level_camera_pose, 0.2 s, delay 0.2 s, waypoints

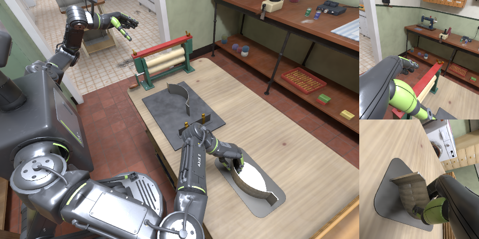R 138 649 304, 18 90 -39, 95 -6 30, 0, tips 15 42 124, 19 55 125, 5 52 125, -13 51 122, -28 52 109. L -245 342 844, 74 67 1, -13 16 -98, 96, tips 15 12 123, 21 -106 124, 4 -106 125, -13 -107 122, -28 -104 102. Base. Camera 691, -7 76 65, 100 9 0
R535662326518590461595494530000t500500500i500500500m500500500r500500500l500500500 L439586461574567501487516402096t500500500i500500500m500500500r500500500l500500500 B500500500

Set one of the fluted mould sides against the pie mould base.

R535662326518590461595494530004t500495501i500505500m500504500r500504500l500505500
